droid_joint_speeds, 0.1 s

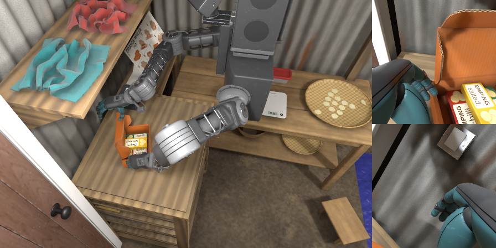R joints 82 -6 -86 83 24 -76 76, 560 225 273, 36 10 -93, 89 27 38, 68, tips 15 5 124, 22 88 126, 4 89 126, -12 89 122. L joints -35 131 -17 132 144 31 19, 422 314 112, 18 -55 -82, -93 -37 4, 52, tips 15 -13 124, 21 -80 125, 4 -81 125, -13 -81 121. Torso joints 745. Base. Camera 73 895 1216, 13 -59 -80, -98 -19 -2

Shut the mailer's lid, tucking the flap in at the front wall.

[-0.01, 0.03, 0.00, 0.07, -0.01, -0.04, 0.01, 0.46, 0.000, 0.121, 0.007, -0.010, -0.108, 0.000, 0.000, -0.118, 0.000, 0.000, -0.122, 0.000, -0.13, -0.01, 0.10, -0.04, 0.04, 0.05, -0.03, 0.46, 0.000, 0.000, 0.000, 0.000, 0.000, 0.000, 0.000, 0.000, 0.000, 0.000, 0.000, 0.000, 0.000, 0.000, 0.000, 0.00]
